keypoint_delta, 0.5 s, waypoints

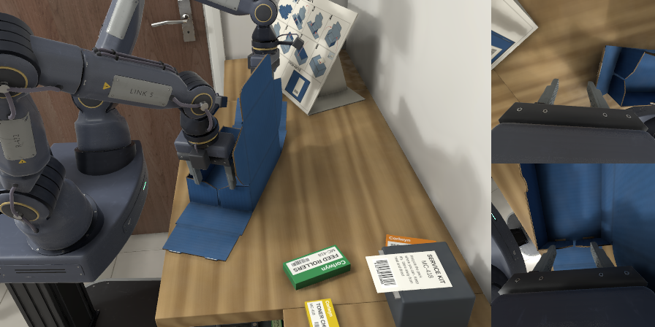R -114 579 791, 6 98 17, 95 0 -32, 68. L 8 569 1142, -4 99 -15, -32 -16 -93, 56. Base. Camera 1507, -5 56 82, 100 8 0

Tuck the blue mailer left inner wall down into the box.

R499509501504501497496501500 L466481436527496484529500492 B500500500
